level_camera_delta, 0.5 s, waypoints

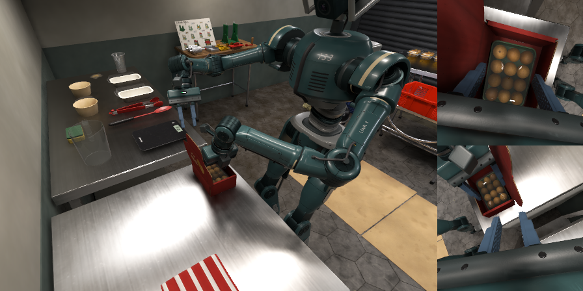R -108 441 715, 15 82 -55, -97 1 -25, 30. L -21 560 611, -23 94 24, 86 7 51, 77. Base. Camera 606, 0 60 80, 100 0 0

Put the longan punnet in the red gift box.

R500500500 L509480494497500506494 B500500500
